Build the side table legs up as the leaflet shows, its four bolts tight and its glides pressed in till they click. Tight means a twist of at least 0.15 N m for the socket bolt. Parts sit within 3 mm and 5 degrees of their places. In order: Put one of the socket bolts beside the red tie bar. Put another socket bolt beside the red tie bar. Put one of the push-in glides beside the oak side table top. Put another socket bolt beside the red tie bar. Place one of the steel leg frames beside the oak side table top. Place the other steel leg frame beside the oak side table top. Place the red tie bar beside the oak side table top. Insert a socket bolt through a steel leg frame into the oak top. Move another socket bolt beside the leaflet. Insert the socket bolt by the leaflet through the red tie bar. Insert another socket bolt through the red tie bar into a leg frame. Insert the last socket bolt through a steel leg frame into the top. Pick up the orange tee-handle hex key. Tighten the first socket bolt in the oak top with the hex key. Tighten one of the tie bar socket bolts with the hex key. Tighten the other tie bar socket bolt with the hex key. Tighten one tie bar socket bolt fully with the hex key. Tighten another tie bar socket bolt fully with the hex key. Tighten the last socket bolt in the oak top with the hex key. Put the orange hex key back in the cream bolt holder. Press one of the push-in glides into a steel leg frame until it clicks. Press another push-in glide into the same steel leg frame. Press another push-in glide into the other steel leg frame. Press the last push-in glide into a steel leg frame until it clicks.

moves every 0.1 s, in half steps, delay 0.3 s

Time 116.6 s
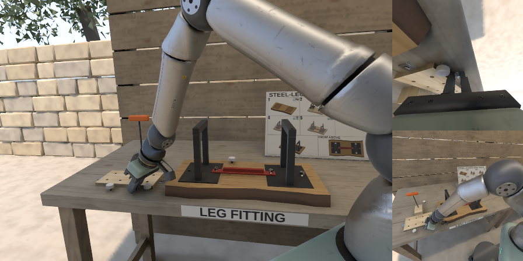C513 R445588430450582528451500413012e508468369

R511474508494496486500
R515472510492496480500
R532464517484492466500
R553460524478490452500
R573470525477488440500
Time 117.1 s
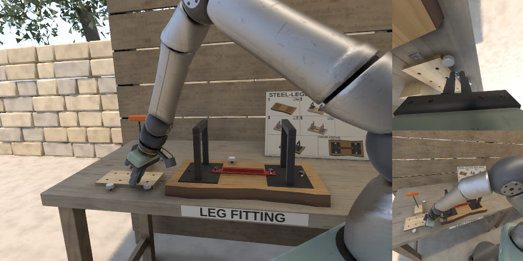C513 R447581432458588522455500411012e504467362

R585480527478488436500
R591486528478488436500
R594490528478488436500
R590492527478486436500
R582496528478488439500
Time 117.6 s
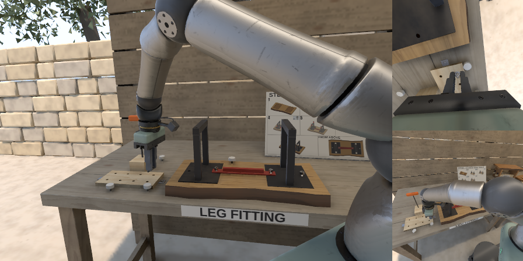C513 R465573439505600501465503406012e495481363

R570504526481490447500
R553512519483492455500
R535518514488494467500
R519522510493494478500
R509518505
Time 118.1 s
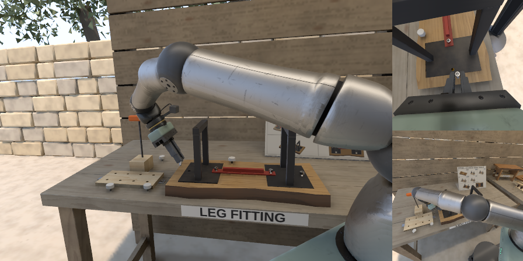C513 R487571446558580487477501403012e494505377

R502512501
hold
hold
hold
hold
